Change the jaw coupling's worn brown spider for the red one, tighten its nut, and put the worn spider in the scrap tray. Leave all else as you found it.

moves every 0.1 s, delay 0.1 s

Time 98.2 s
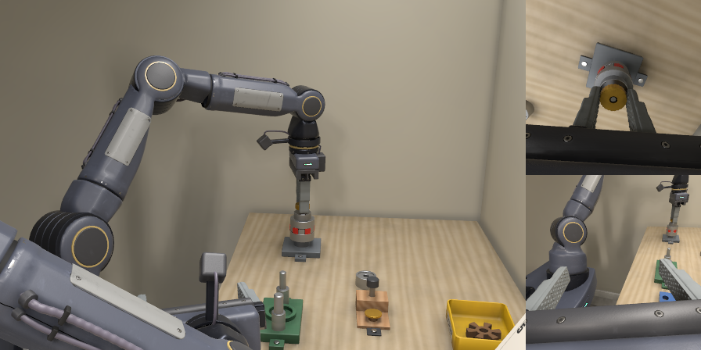C517 R478589420477512597597498523110e429536352 L520615571500600500500500600031e447543546

L499499501500556500500
L499499501500556500500
L499499501500556500500
L499499500500555500500
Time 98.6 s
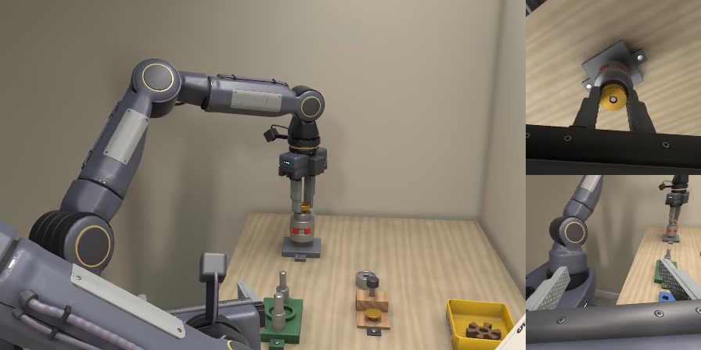C517 R478589420477512597597498523110e429536352 L520615571500600500574500567031e446545549

L499499500500555500500e497508509
L499499500500556500500
L499499501500556500500
L499499501500554500510
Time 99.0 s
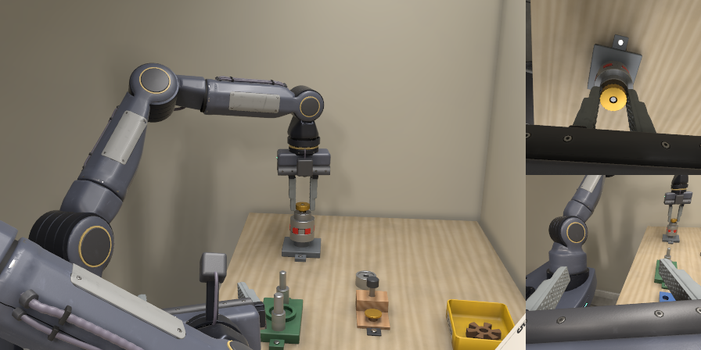C517 R478589421477512597597498523110e429536352 L520615571500600500600500491031e445548552

L499499501500540500509
L499499501500526500500
L499499501500512500500
hold
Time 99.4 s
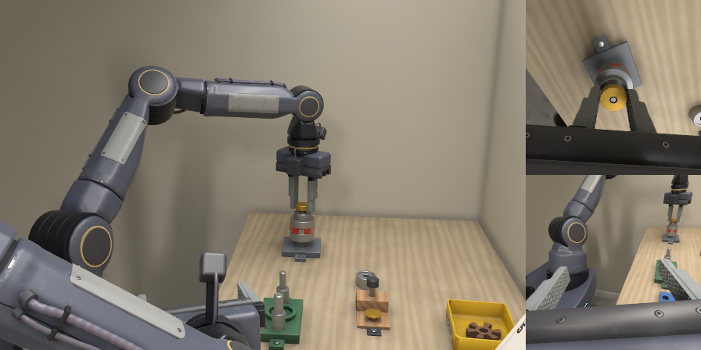C517 R478589420477512597597498523110e429536352 L520615571500600500582500443039e444549554

hold
hold
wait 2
L499499499500488500500
L499499499500475500500
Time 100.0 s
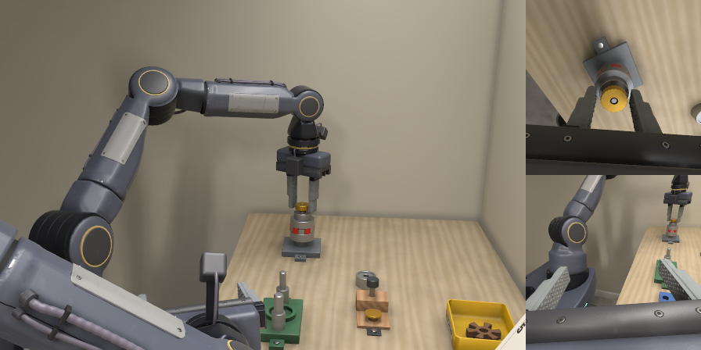C517 R478589421477512597597498523110e429536352 L520615571500600500583500444040e444550554

L499499499500461500500e502498497
L499499499500451500500
L499499499500446500500
L499498499500445500500
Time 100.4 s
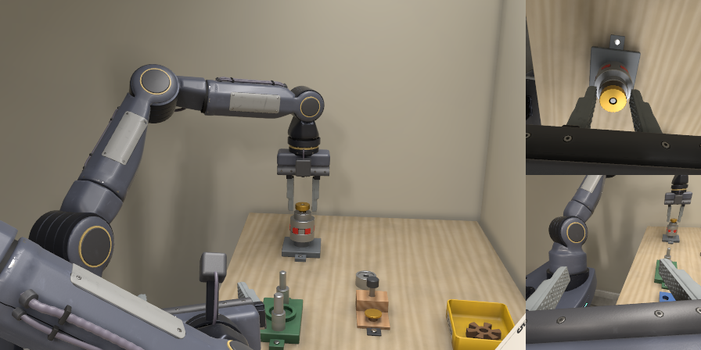C517 R478589421477512597597498523110e429536352 L521616571500600500600500502040e445548553

L499499499500444500500
L498499500500445500500e502496495
L498499500500446500500
L499499499500444500500
